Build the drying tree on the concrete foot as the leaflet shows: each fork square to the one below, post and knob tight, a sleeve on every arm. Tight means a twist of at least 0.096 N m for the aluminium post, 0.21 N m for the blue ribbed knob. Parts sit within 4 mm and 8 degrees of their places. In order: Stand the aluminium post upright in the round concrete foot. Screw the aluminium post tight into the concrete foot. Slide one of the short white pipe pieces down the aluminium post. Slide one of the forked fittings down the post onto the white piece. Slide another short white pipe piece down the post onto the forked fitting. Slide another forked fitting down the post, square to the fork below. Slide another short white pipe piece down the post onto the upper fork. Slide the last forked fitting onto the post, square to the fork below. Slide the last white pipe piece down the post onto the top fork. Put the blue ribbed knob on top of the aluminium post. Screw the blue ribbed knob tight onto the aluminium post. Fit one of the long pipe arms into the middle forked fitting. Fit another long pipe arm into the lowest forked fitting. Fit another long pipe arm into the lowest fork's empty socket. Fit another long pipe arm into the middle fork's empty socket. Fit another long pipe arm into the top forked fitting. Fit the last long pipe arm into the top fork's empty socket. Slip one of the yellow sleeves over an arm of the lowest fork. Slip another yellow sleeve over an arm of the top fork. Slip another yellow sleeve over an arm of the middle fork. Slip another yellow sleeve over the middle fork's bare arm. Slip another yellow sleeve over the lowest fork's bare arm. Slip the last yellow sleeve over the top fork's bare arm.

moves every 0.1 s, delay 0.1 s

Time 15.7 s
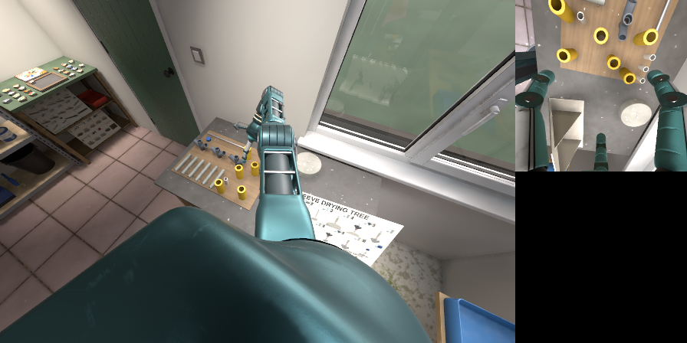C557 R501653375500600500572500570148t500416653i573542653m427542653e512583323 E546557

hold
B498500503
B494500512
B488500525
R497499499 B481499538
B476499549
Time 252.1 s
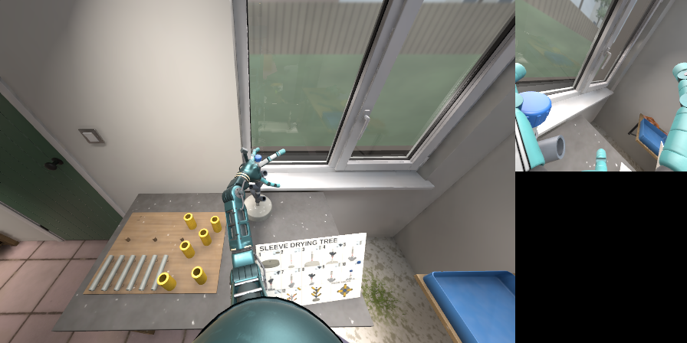C543 R519619392584499554554502416148t500390634i594554638m405555637e493640285 E508543

R508501524
R508501522t500502502
R506496512
R503491498t500502501
R501491482
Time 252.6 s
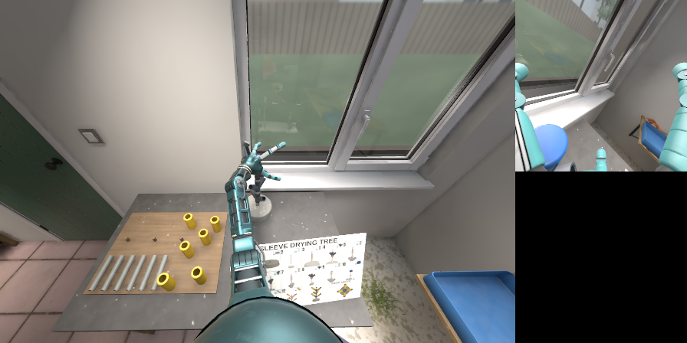C543 R521617398585500553553501415148t500392636i594554638m405555637e493636291 E508543

R497496468t500500499
R492499462t500499499
R488499465
R492500479t500499500
hold
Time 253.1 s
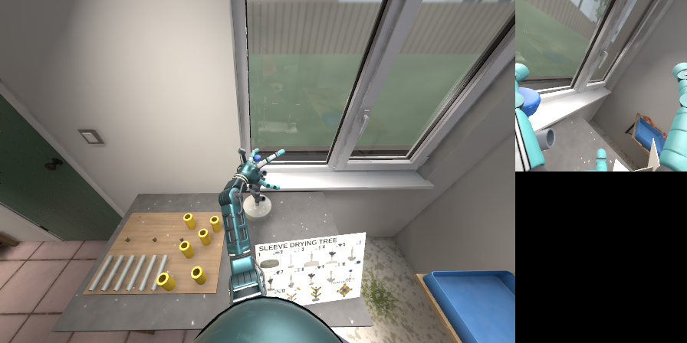C543 R517616383585500553553500415148t500392635i594554638m405555637e492644279 E508543

hold
hold
hold
hold
R498508498
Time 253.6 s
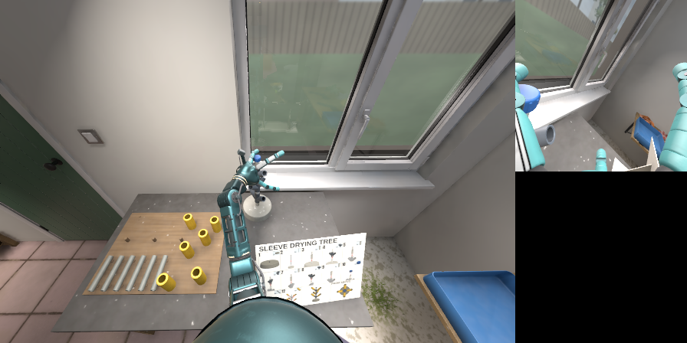C543 R517616383585499553553500415148t500392636i594554638m405555637e492644279 E508543

R499515499
R504511507
R509505516
R509504521
R508503523
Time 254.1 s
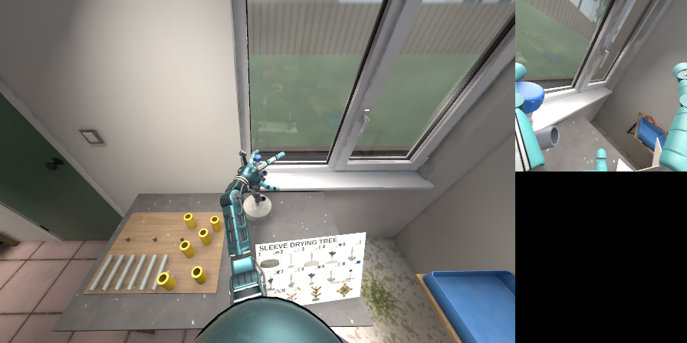C543 R518619388584499554554502416148t500390634i594554638m405555637e493642282 E508543

R507502524
R507501523t500503502
R508501523
R508501522
R506496511
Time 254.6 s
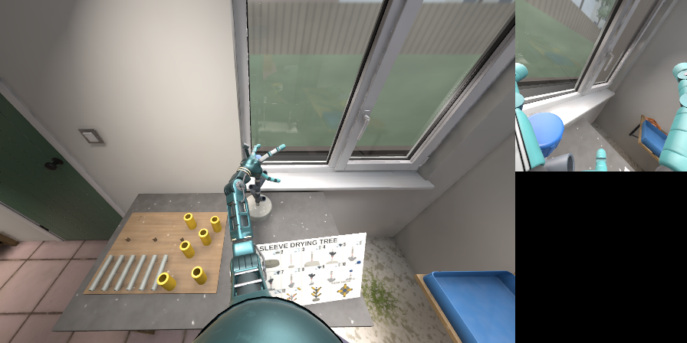C543 R520619399584500554554502416148t500392635i594554638m405555637e493636291 E508543

R503491498
R501492481
R496496468
R491498461t500499500
R489500464
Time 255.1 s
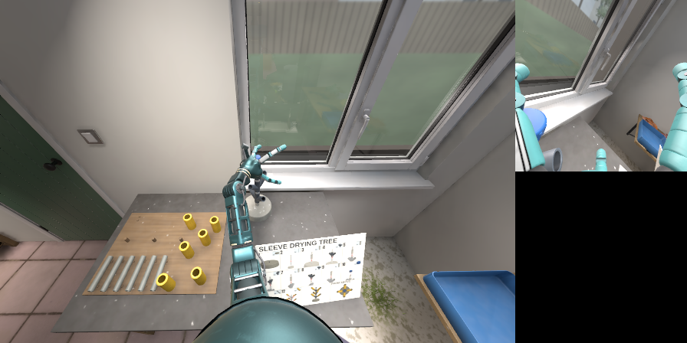C543 R518616388585500553553501415148t500393636i594554638m405555637e492642283 E508543

R492508478
R497515494
R504511508
R509505516t500500499
R510504521
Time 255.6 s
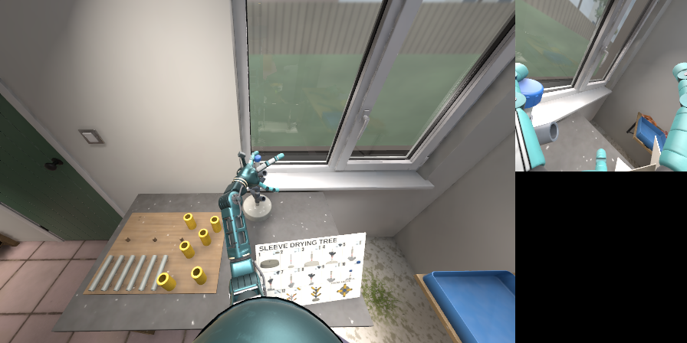C543 R518619386584499554554502416148t500390634i594554638m405555637e493643280 E508543

R508503524
R507502525
R507502524t500503502
R507502523
R507501521t500502502
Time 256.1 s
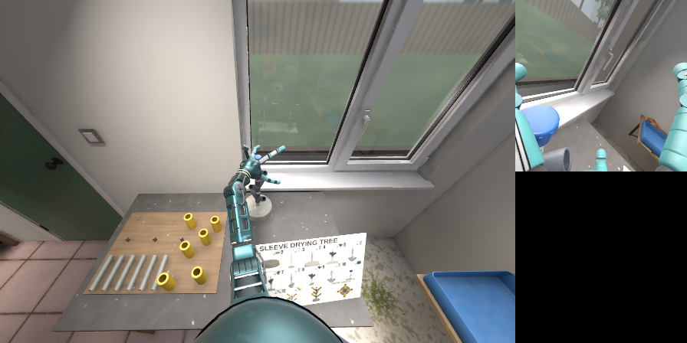C543 R520619397584500554554502416148t500392635i594554638m405555637e493638289 E508543

R506495512
R504491499
R501492481t500501501
R496496467t500499500
R491498462
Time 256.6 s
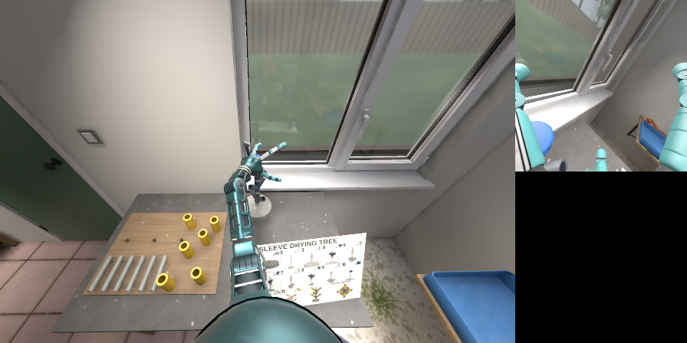C543 R520617392585500553553500415148t500393636i594554638m405555637e492640285 E508543

R488500465t500499499
R491508478
R497515494
R504511508
R509506517
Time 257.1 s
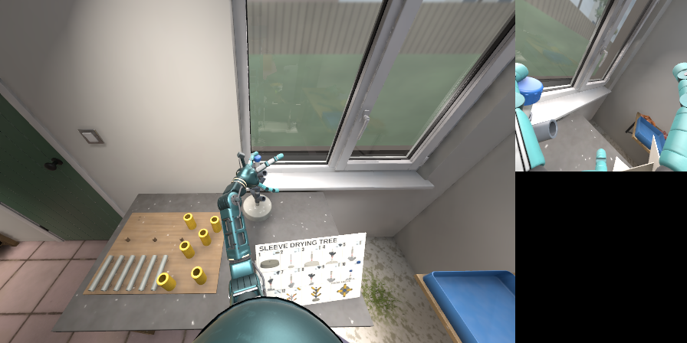C543 R517619383585499553553502415148t500392635i594554638m405555637e493644278 E508543

R510504522
R508503523
R507502524t500502502
R507501524
R508501524t500503503
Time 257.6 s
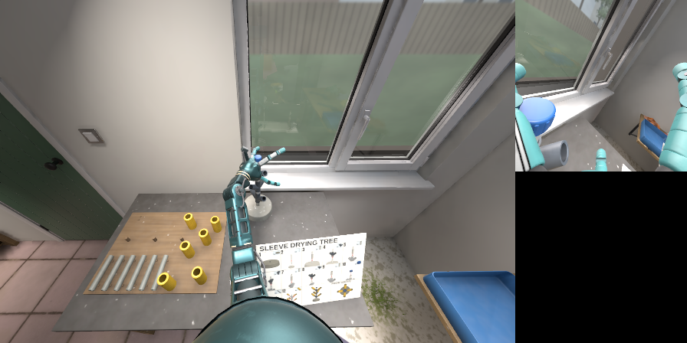C543 R519619395584499554554502416148t500390634i594554638m405555637e493639287 E508543

R507501522
R506496511
R503491498
R501492481t500501500
R496496468t500499499
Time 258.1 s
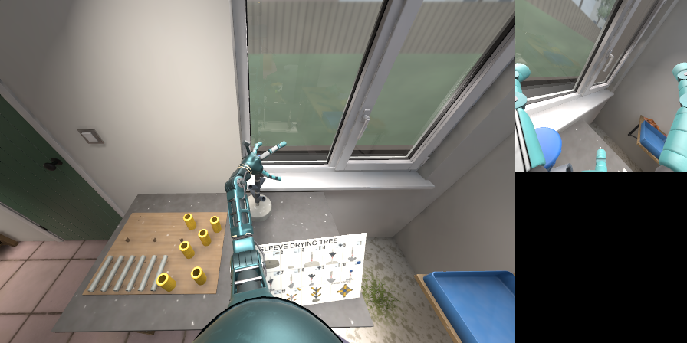C543 R520617396585500553553501415148t500393637i594554638m405555637e492638288 E508543

R491499462
R489499465
R493500480
hold
R501500501
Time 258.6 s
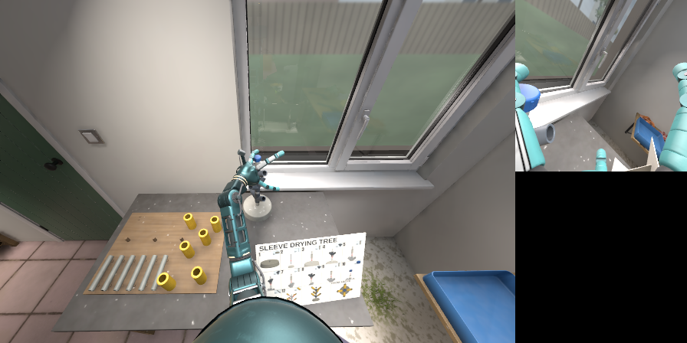C543 R517616383585499553553500415148t500392636i594554638m405555637e492644279 E508543

hold
R500501499
R498508498
R498514499
R503510507
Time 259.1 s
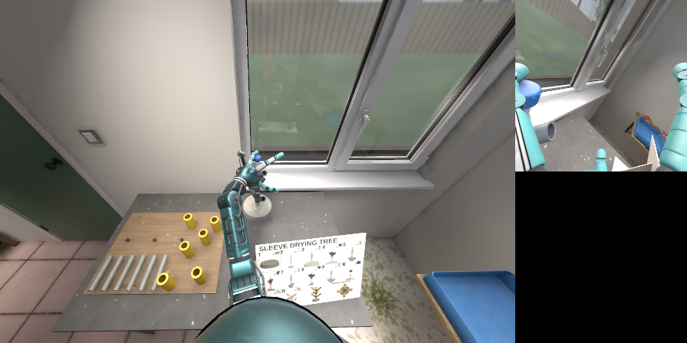C543 R516619382585499553553501415148t500392636i594554638m405555637e492644278 E508543

R509506516
R510504522
R508503524t500501501
R507503524t500502501
R507502523
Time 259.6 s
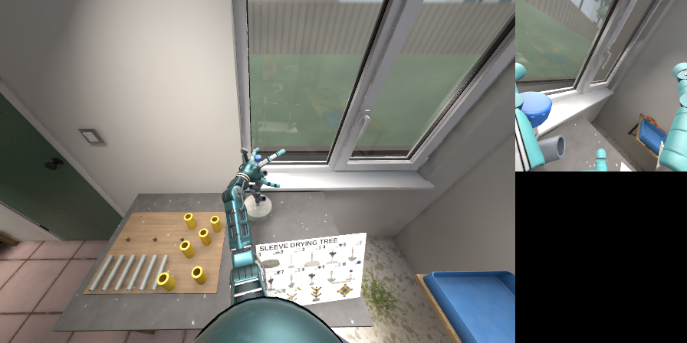C543 R519620392584499554554502416148t500390634i594554638m405555637e493640285 E508543

R508501523
R508500521t500502502
R506495511
R503490498
R501491481
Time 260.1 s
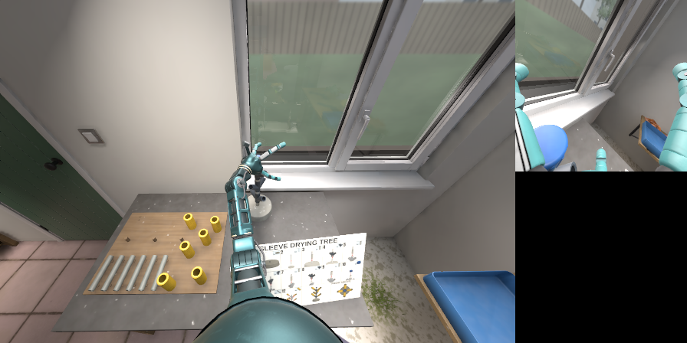C543 R521617399585500553553501415148t500393636i594554638m405555637e493636291 E508543

R497496468
R491499462t500499500
R488501464t500499499
R492508478
R497515494
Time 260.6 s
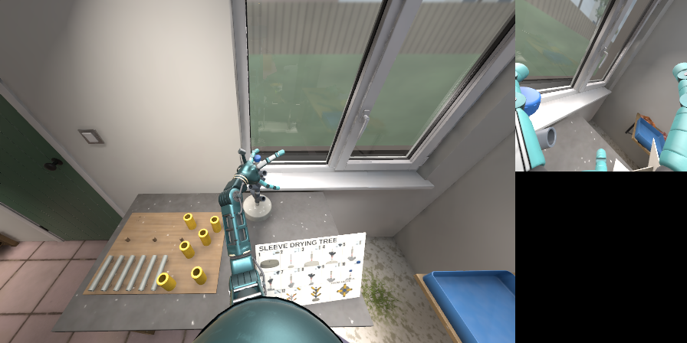C543 R517618383585500553553501415148t500392635i594554638m405555637e493644278 E508543

R504511508
R509506516
R510504521
R508503524
R507502524t500502502
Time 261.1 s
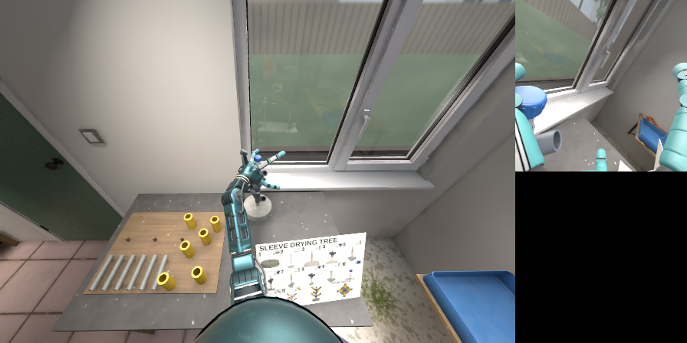C543 R519620390584499554554502416148t500390634i594554638m405555637e493642283 E508543

R507501524
R508502524t500503503
R507501522
R506495512
R504490498
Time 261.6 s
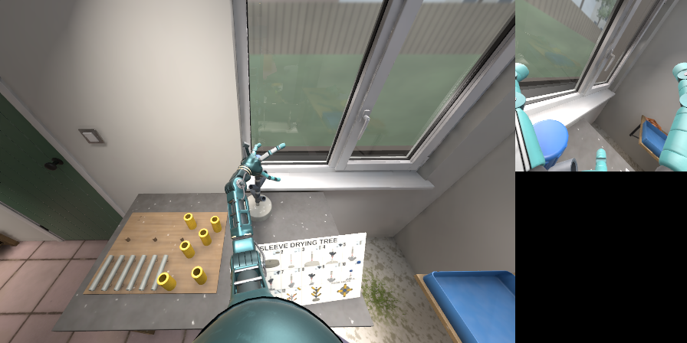C543 R520618400585500553553501415148t500393636i594554638m405555637e493636291 E508543

R501492481
R496496468t500499499
R491499462
R488501465
R492508478
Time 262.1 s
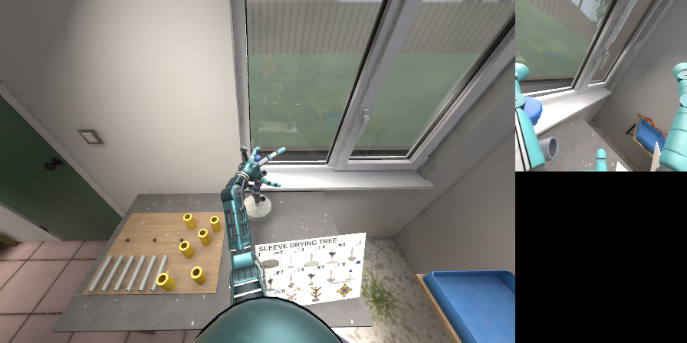C543 R517617384585500553553501415148t500392636i594554638m405555637e492643280 E508543

R497515493
R504511508
R509506517
R509504522
R508503524t500501501
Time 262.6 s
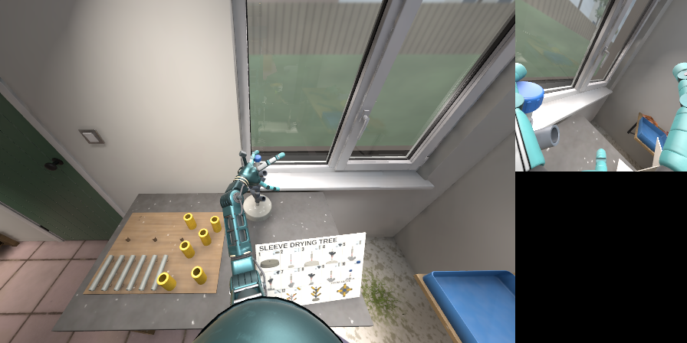C543 R518620388584499554554502416148t500390634i594554638m405555637e493643282 E508543

R508502524t500502501
R507502524
R507502524
R507501522t500502502
R506495511
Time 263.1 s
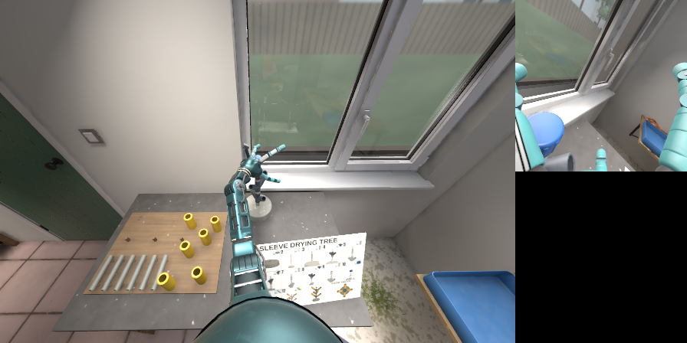C543 R520619399584500553553502416148t500392635i594554638m405555637e493636291 E508543

R504490498
R501492482
R496496468
R491499462t500499499
R489499464
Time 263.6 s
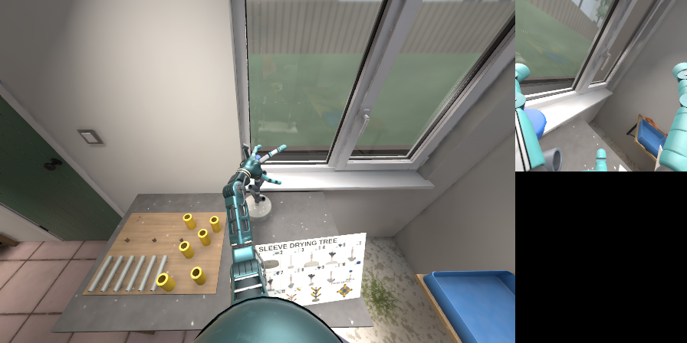C543 R519617388585500553553501415148t500393636i594554638m405555637e492642283 E508543

R493500479
hold
hold
hold
hold
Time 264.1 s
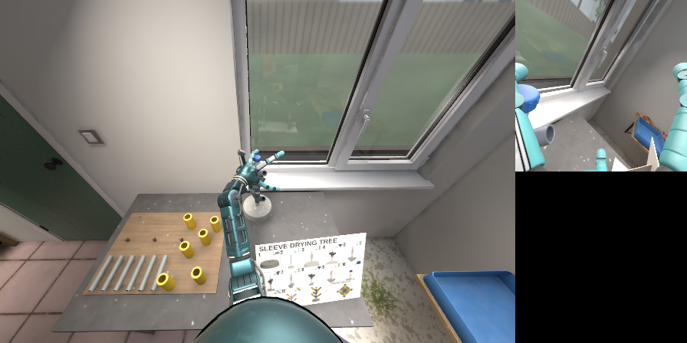C543 R517617382585500553553500415148t500392635i594554638m405555637e492644278 E508543

R499499499
R498504498
R498513498
R501514503
R507507512
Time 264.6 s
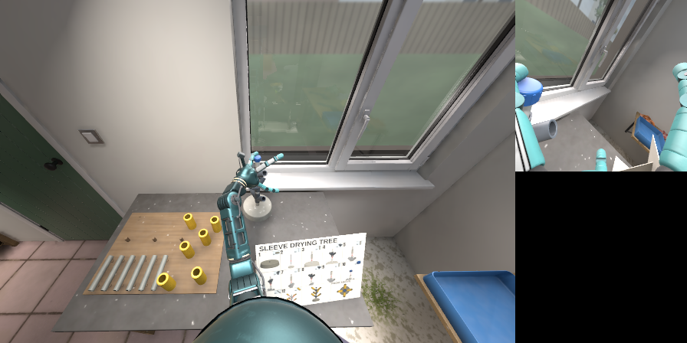C543 R517620383585499553553502415148t500392635i594554638m405555637e492644278 E508543

R510505519
R509504523
R508503524t500502502
R507502523
R507501523
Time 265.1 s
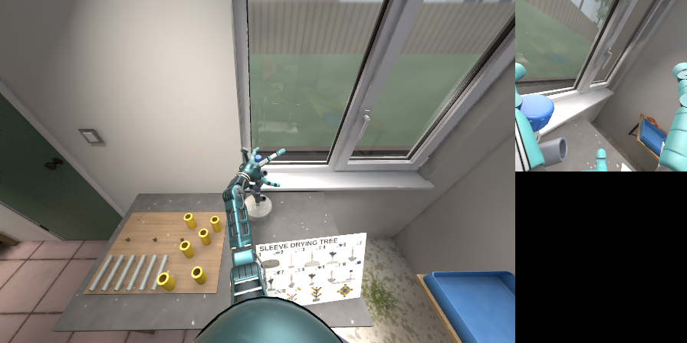C543 R519620394584499554554502416148t500390634i594554638m405555637e493640286 E508543

R508501524t500503503
R507498517
R505492505
R503490498
Rt500500499
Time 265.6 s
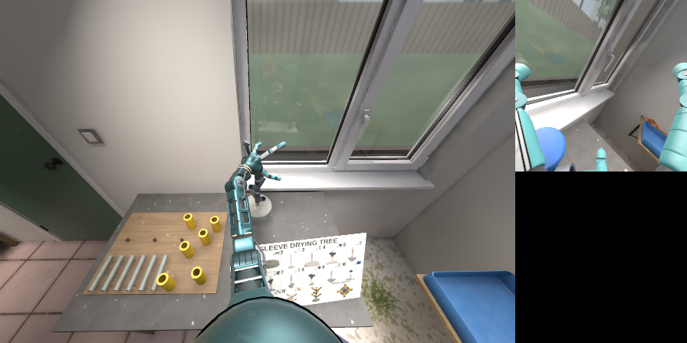C543 R521617399585500553553501415148t500393637i594554638m405555637e492636291 E508543

Rt500499499
Rt500499499
Rt500499499
hold
hold
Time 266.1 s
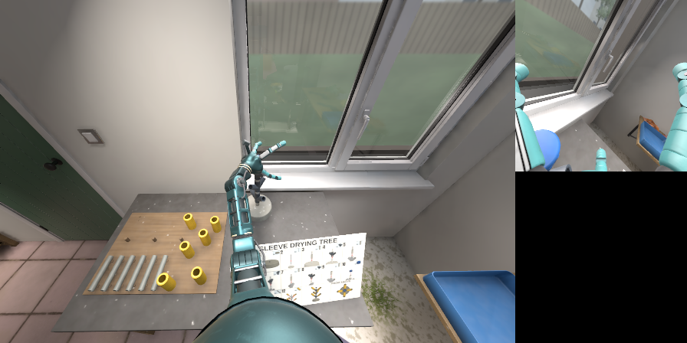C543 R521617399585499553553500415148t500392635i594554638m405555637e493636291 E508543

R501500501
hold
R501500500
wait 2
R499496500499500499500
R497492500498500497500
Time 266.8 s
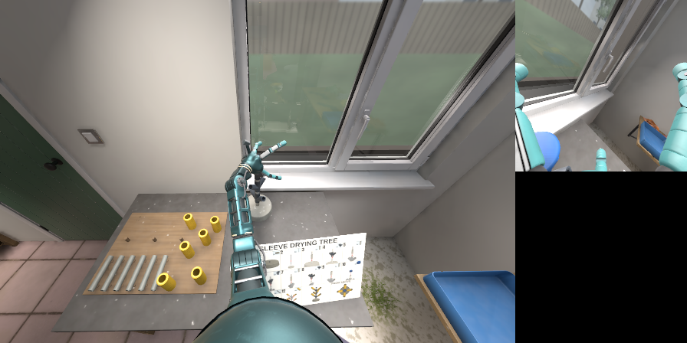C543 R521617399585499553553500415148t500392635i594554638m405555637e493636291 E508543

R492484500495499492500
R487477501490498486500
R481472504484497478500
R477470507480496471500
R480472511479495467500
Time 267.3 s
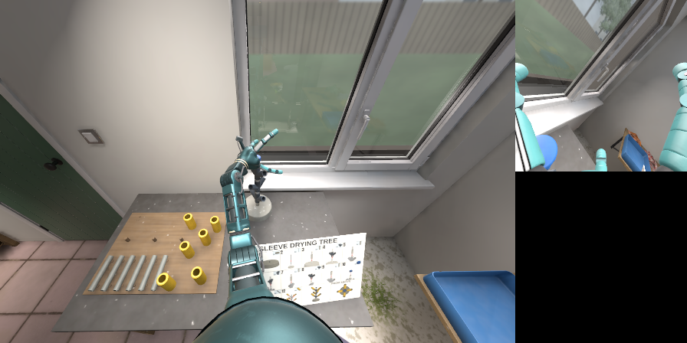C543 R514605401581487557552469420148t500392635i594554638m405555637e489632295 E508543

R485475515479494466500
R490479518478493465500
R494482519478492465500
R496486518478492466500
R497489517478491466500
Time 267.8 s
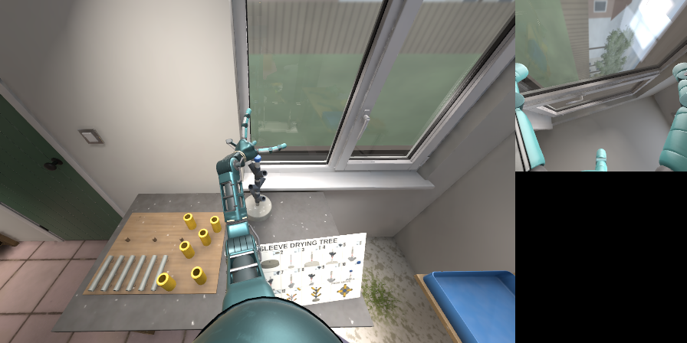C543 R507592410557468576520416450148t500392635i594554638m405555637e490627301 E508543

R494493516477489467500
R492497514477488468500
R489499511477487468500
R487502508477485469500
R486504506477482471500
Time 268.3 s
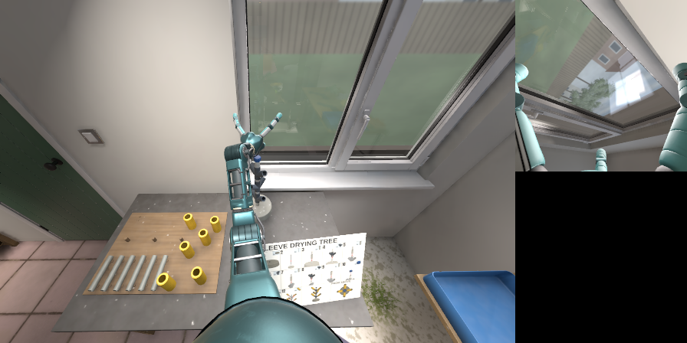C543 R501591418520482596469406489148t500392635i594554638m405555637e492621307 E508543

R485505505478482474500
R490504502486488484500
hold
R500501500
hold
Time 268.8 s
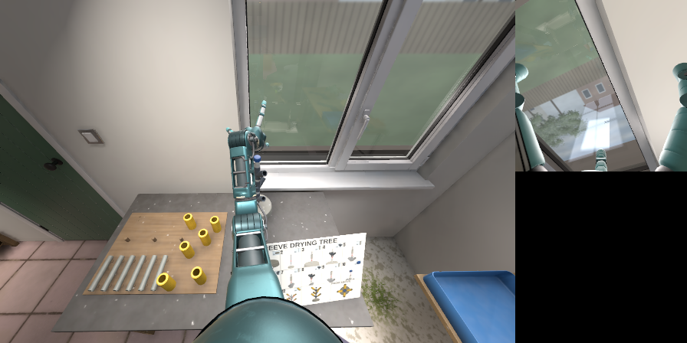C543 R496593420497505600442419502148t500392635i594554638m405555637e494616310 E508543

R499501500499499498500
R496504501491490489500
R492508502483480479500
R494510500481475475500
R497512497481473474500
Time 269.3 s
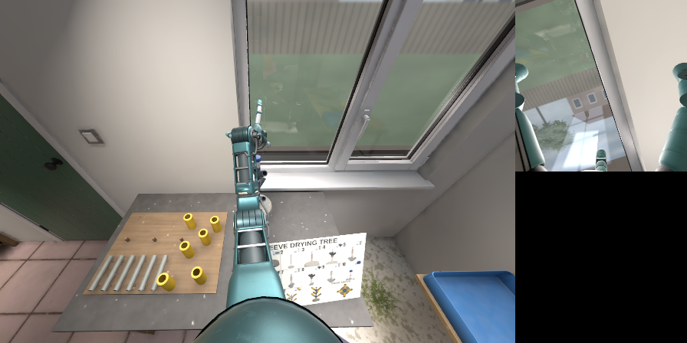C543 R493596420480524595425433501148t500392635i594554638m405555637e496610314 E508543

R500513494483472475500
R502512492484471475500
R504513489486470475500
R504513487487469476500
R504513485488469475500
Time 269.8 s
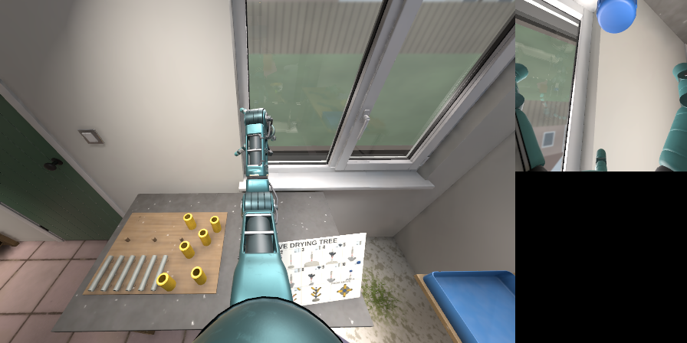C543 R493605415457565563410471469148t500392635i594554638m405555637e502599320 E508543

R504511484489469475500
R504511484490468476500
R504509485490467476500
R505506486491468476500
R506504487491468476500
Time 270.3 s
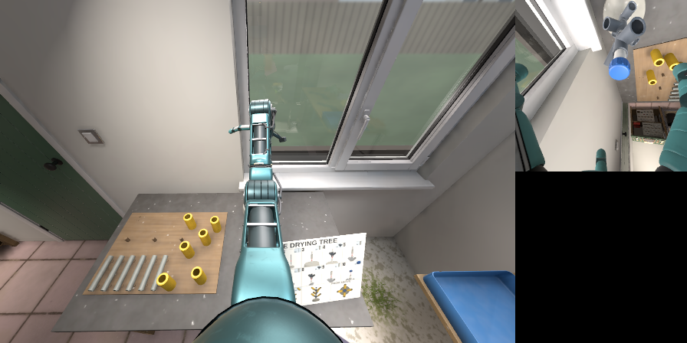C543 R495611405469592522437497422148t500392635i594554638m405555637e502591323 E508543

R507502489492470478500
R507499492493473481500
R506498495495480486500
R505498497497488491500
R503499499498494495500
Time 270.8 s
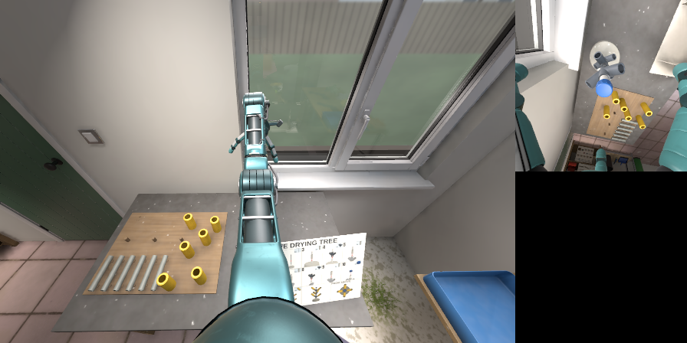C543 R500612400497600501480501402148t500392635i594554638m405555637e499585324 E508543

R501500500
hold
hold
R500501500t500503503i497498502m503498502
R500503500t500508507i492495505m508495505
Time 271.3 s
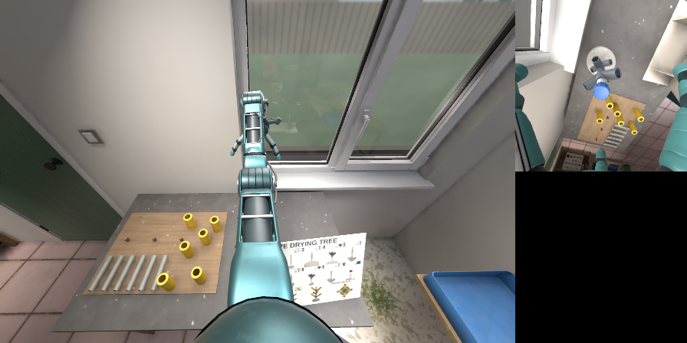C543 R500612400500600500483500401148t500392635i594554638m405555637e499584324 E508543

R500506500t500512509i489494508m511494507
R500508500t500511508i490494508m510494507
R500509500t500510507i490494507m509495507
R500510500t500508506i489493508m510494508
R500510500t500508505i489494505m510494506
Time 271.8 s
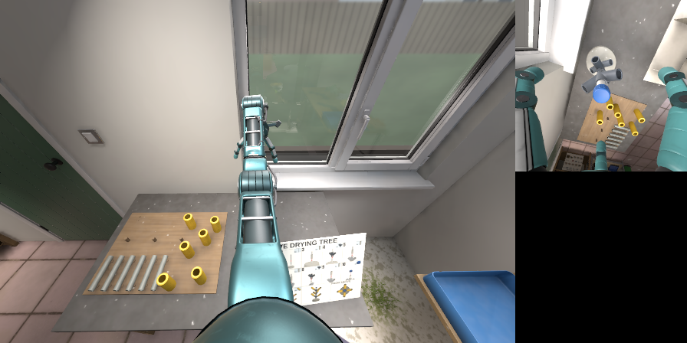C543 R500616400500600500483500401148t500408648i580546648m419547647e499588323 E508543

R500510500t500508504i490494503m511494504
R500510499t500508502i491495501m511494502
R500509499t500507501i490494500m509495500
R500506500t500506500i489494500m511494500
R500504501t500506500i489494500m510494500
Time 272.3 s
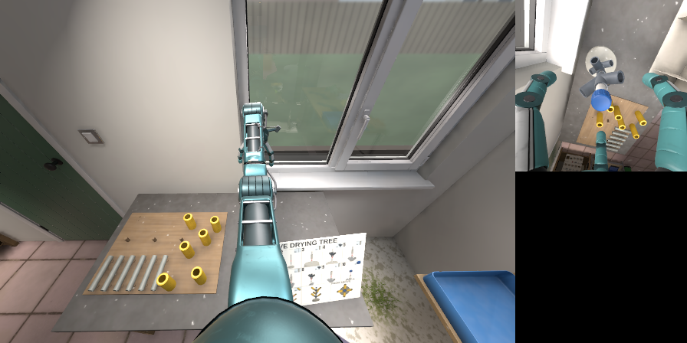C543 R500621400500600500483500401134t500420652i563536652m436537652e499591323 E508543

R500502500t500510500i489494500m511494500
Rt500510500i489494500m511494500
Rt500509500i489494500m511494500
R500500500t500509500i489494500m511494500
Rt500509500i489494500m511494500
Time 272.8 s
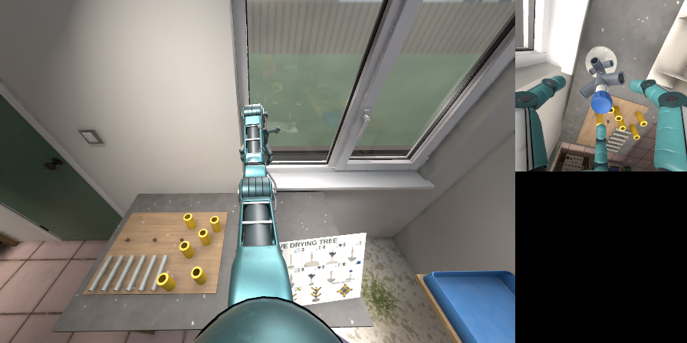C543 R500621400500600500483500401099t500434653i546527652m453527652e499591322 E508543

Rt500510500i490494500m510494500
Rt500510500i490494500m510494500
Rt500510500i490494500m510494500
Rt500511500i490494500m510494500
Rt500512500i496498500m509495500
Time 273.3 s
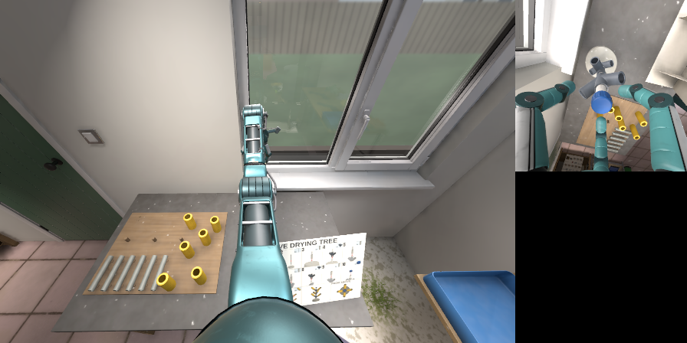C543 R500622400500600500483500401064t500450653i530518652m468518652e499591322 E508543

Rt500512500i496498500m504498500
Rt500512500m503498500
Rt500506500i499499500m501499500
Rt500503499i494496498m507496498
Rt500503500i499499500m501500500
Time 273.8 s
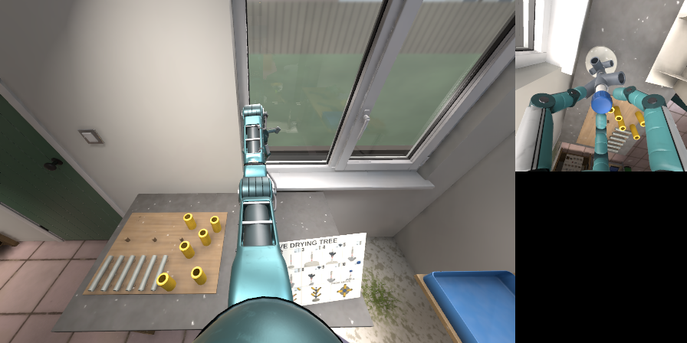C543 R500622400500600500483500401045t500467653i525515652m475514652e499591322 E508543

Rt500505500i497498500m504498500
Ri498499501
R500499499t500505500i497498500m503498500
Rt500505500i496498500m504498500
Rt500505500i496498500m504498500
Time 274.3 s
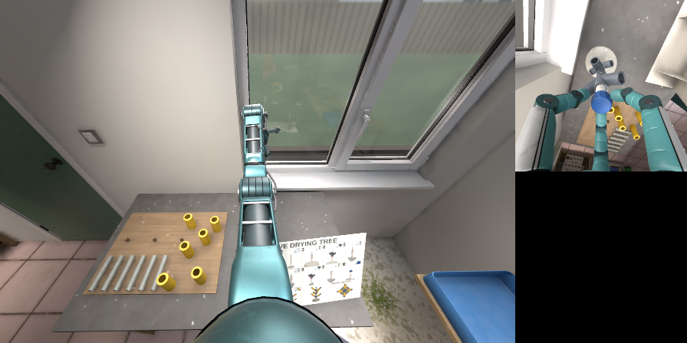C543 R500621400500600500483500401033t500473652i521512652m480512652e499591322 E508543

Rt500505500i496498500m504498500
Rt500505500i501500500m499500500
R501500501500508501500t500502499i496498498m504498498
R501501500500522501500t500505497i491495496m509495496
R500500500500531500500t500508496i486492494m514492494
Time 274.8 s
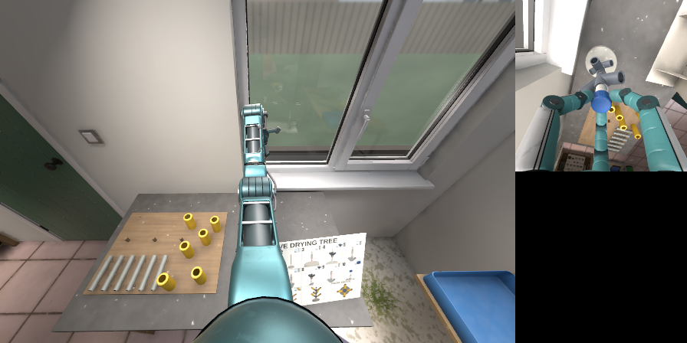C543 R500621400499600500474500404028t500478653i519511652m481511653e498590323 E508543

R499499500500534499500t500509496m514492493
R500499500500533499500t500507497i490495495m511494494
R500499500500532500500t500505498i492496496m509495496
R500499500500528500500
R500499500500516500500
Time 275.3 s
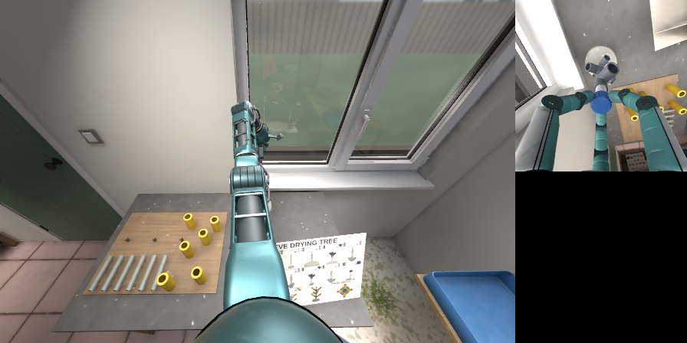C543 R500622400499600500423499437026t500478652i518511652m482511652e493577325 E508543

hold
hold
hold
Rt500507498i489495496m512494495
Rt500506498i491496496m510495495
R500499499t500505498i491496497m510495496
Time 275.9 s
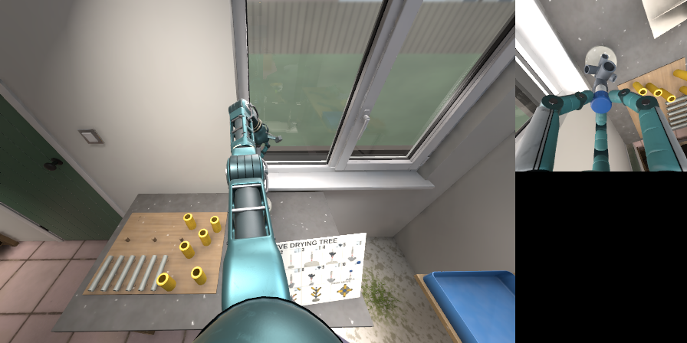C543 R500622400499600500418500443026t500478652i518511652m482511652e493575325 E508543

Ri491496497
Ri491496497m510495496
Ri491496496
hold
Rt500504498i494497497m507496497
R500499500500499500500t500501499i498499499m502499499
Rt500499500i501500500m499500500
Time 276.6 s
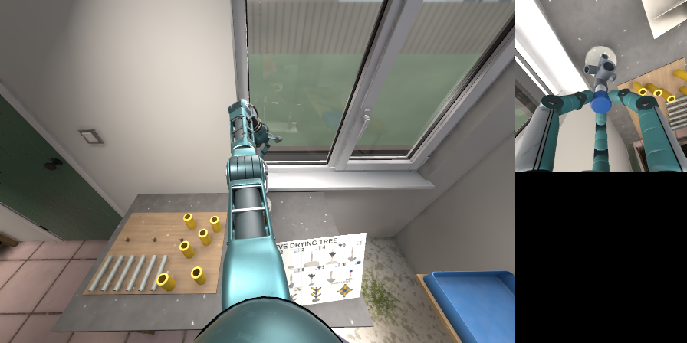C543 R500621400499600500418500443027t500477652i519511652m481511653e493575325 E508543

R500499499500499500500t500499500i501501500m499501500
R500499499500496500500t500498500i501501500m498501500
R500500500500482500500t500498500i502501500m498501500
R500500500500469500500t500497500i502501500m498501500
R501500500500460500500t500499500
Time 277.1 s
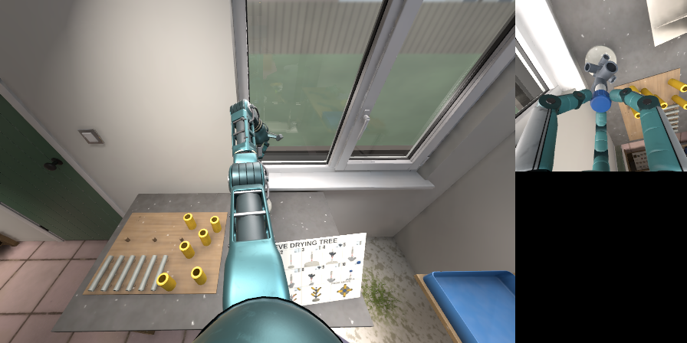C543 R500621400500600500436500423034t500474652i521512653m479512653e495584324 E508543

R501500500500454500500i502501500m498501500
R501500500501460500500
R501500500501479500500
hold
hold
